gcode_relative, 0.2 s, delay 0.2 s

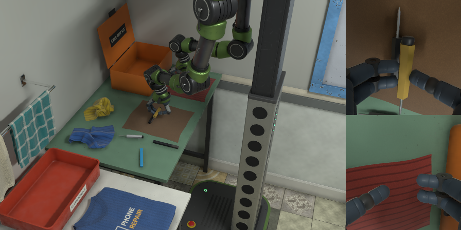R 381 -270 87, 27 0 -96, 96 1 27, 33, tips 0 -26 129, 12 25 131, -12 25 130. L 410 -19 40, 26 0 -97, -97 -1 -26, 12, tips 0 15 128, 12 -14 130, -12 -14 130. Base. Camera -278 1647 1401, 27 -75 -60, -94 -34 1

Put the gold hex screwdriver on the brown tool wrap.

T1 G91 G1 X0.0 Y0.0 Z0.0 A0.0 B0.0 C0.0 S33.5
T2 G91 G1 X1.0 Y-1.5 Z-4.9 A0.0 B0.0 C0.0 S0.0
